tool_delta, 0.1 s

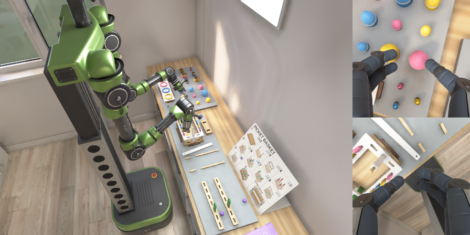R 3 1066 948, -5 99 -10, -33 -11 -94, 21, tips 0 -20 145, 12 19 147, -12 19 147. L -8 1166 1395, 39 87 29, 40 12 -91, 43, tips 0 31 145, 12 -30 146, -12 -29 146. Base. Camera 2070, -5 71 70, 100 7 0

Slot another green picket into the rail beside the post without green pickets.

R551564517499498521499t500500500i500500500m500500500 L500500500500500500501t500500500i500500500m500500500 B500500500
